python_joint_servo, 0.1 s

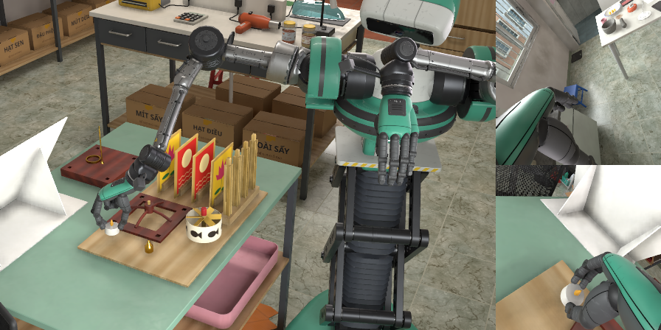R joints 44 105 -83 93 47 -45 114, 272 -723 56, 10 -5 -99, 2 -100 5, 29, tips 16 24 124, 24 68 125, 6 68 125, -10 40 59, -21 40 53. L joints 118 8 -84 84 -104 93 -105, 488 -92 413, 0 0 -100, -100 0 0, 96, tips 15 12 123, 21 -106 124, 4 -106 125, -13 -107 122, -28 -104 102. Torso joints 293. Base. Camera 1643 -289 1056, -86 -5 -50, -8 100 3
right.servo_j([0.774, 1.840, -1.441, 1.623, 0.817, -0.794, 1.993])
right.gripper.move(0.029)
right.move_thumb(0.016, 0.024, 0.124)
right.move_index(0.024, 0.068, 0.125)
right.move_middle(0.006, 0.068, 0.125)
right.move_ring(-0.010, 0.040, 0.059)
right.move_little(-0.021, 0.040, 0.053)
left.servo_j([2.058, 0.141, -1.463, 1.468, -1.807, 1.618, -1.832])
left.gripper.move(0.096)
left.move_thumb(0.015, 0.012, 0.123)
left.move_index(0.021, -0.106, 0.124)
left.move_middle(0.004, -0.106, 0.125)
left.move_ring(-0.013, -0.107, 0.122)
left.move_little(-0.028, -0.104, 0.102)
torso.move(0.293)
base.move(0.000, 0.000, 0.000)

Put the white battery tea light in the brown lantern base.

right.servo_j([0.779, 1.861, -1.425, 1.639, 0.840, -0.804, 1.967])
right.gripper.move(0.014)
right.move_thumb(0.017, 0.039, 0.120)
right.move_index(0.023, 0.062, 0.124)
right.move_middle(0.006, 0.062, 0.123)
right.move_ring(-0.010, 0.041, 0.057)
right.move_little(-0.021, 0.040, 0.052)
left.servo_j([2.058, 0.140, -1.464, 1.467, -1.807, 1.618, -1.832])
